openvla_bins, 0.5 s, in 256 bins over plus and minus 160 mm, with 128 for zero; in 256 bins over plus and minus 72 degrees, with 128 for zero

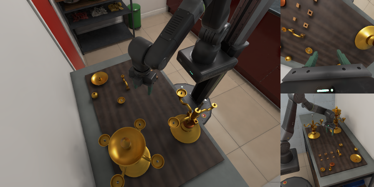R 12 -21 656, 3 57 82, 85 42 -32, 64. Base. Camera 1581, -4 -54 -84

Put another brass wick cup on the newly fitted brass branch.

47 148 188 129 116 108 149 128 128 128
